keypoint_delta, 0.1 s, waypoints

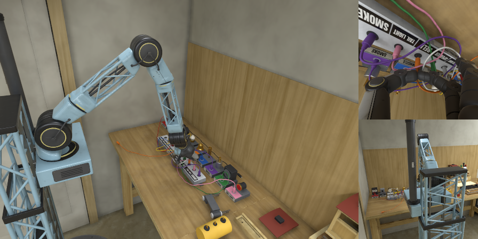R 102 886 1165, 28 83 48, -86 0 51, 0, tips 0 -12 159, 30 94 177, 0 6 162, -30 94 177. Base. Camera 973, 2 47 88, 100 -5 0

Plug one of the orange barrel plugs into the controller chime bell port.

R500504503502499499502500499t500514490i500500500m500477483r500500500 B500500500
